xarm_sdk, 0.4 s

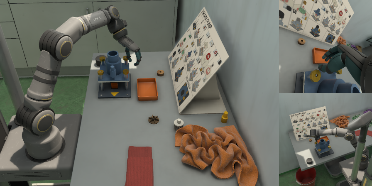R 403 325 105, 0 0 -100, 77 -64 0, 22, tips 13 24 103, 18 58 105, 4 59 105. Base. Camera 410 -754 809, 1 77 -63, 100 -3 -1
arm.set_servo_cartesian([403.5, 325.1, 105.4, -180.0, -0.1, 50.2])
arm.set_gripper_position(231)
arm.move_thumb(13.5, 24.0, 103.4)
arm.move_index(17.7, 58.1, 105.2)
arm.move_middle(3.9, 58.9, 105.0)
base.move(0.0, 0.0, 0.0)

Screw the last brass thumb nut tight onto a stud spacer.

arm.set_servo_cartesian([373.8, 334.2, 104.9, -180.0, -0.1, 50.3])
arm.set_gripper_position(266)
arm.move_thumb(12.5, 21.0, 104.4)
arm.move_index(17.7, 57.3, 105.2)
arm.move_middle(3.9, 58.9, 104.9)
base.move(-0.1, 0.0, 0.0)
